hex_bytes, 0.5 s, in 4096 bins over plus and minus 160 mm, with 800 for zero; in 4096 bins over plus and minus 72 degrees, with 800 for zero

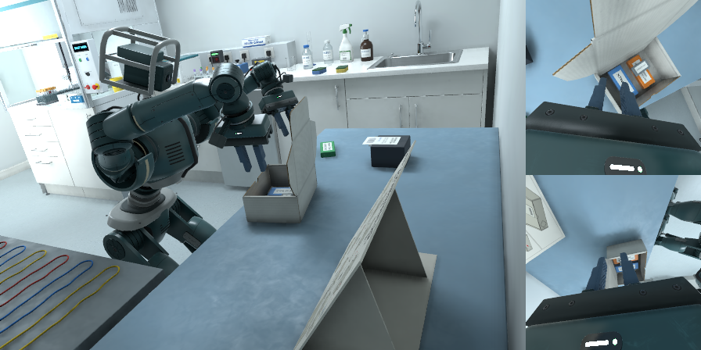R -66 318 853, 10 95 29, -95 1 31, 25. L 32 352 1206, 26 82 -51, -88 -1 -47, 26. Base. Camera 546, -6 37 93, 99 15 0

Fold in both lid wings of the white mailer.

51763D842800800800C4C7A53B9630588847B49C41800800800
